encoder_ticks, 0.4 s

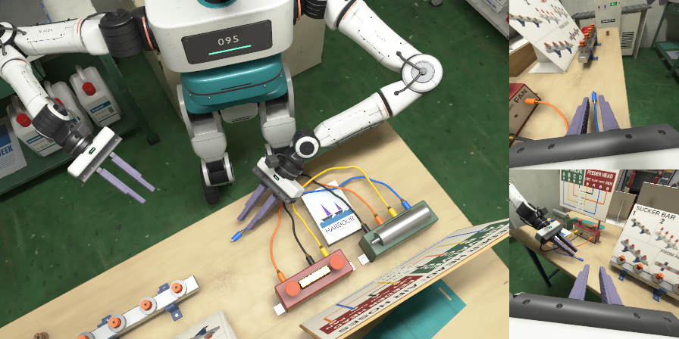R joints 109 109 -108 136 -72 41 -27, 402 -267 196, 59 59 -55, 71 -71 0, 24. L joints 80 37 -109 115 -154 27 56, 472 -45 48, 42 -69 -58, -86 -52 -1, 23. Torso joints 385. Base. Camera 840 -25 1136, -42 2 -91, 20 98 -7
3291,3286,816,3592,1229,2514,1743,24,2963,2465,812,3352,301,2357,2688,23,385,0,0,2048

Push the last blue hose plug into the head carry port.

3291,3286,815,3592,1229,2514,1742,24,2883,2397,864,3263,305,2370,2640,23,385,0,0,2048
